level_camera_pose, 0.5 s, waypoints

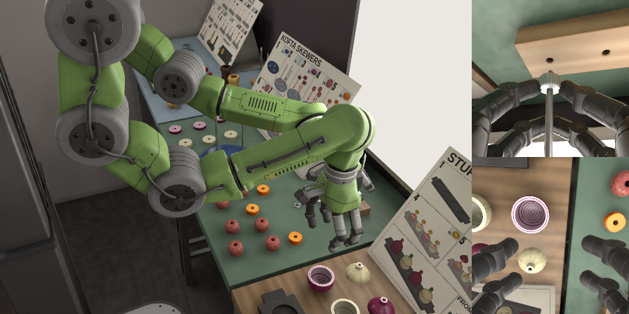R 187 665 641, 0 100 0, -41 0 91, 56, tips 18 -36 147, 18 36 147, -18 36 147, -18 -36 146. L 310 723 842, 58 81 6, -11 0 99, 14, tips 18 14 146, 18 -16 146, -18 -5 143, -18 6 143. Base. Camera 795, 0 59 80, 100 1 0
R547666410500600500459500591056t500500500i500500500m500500500r500500500 L578681461558581506489500599014t500500500i500500500m500500500r500500500 B500500500

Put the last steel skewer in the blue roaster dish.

L552677472548581534442500582000t500487494i500519492m500511495r500488495
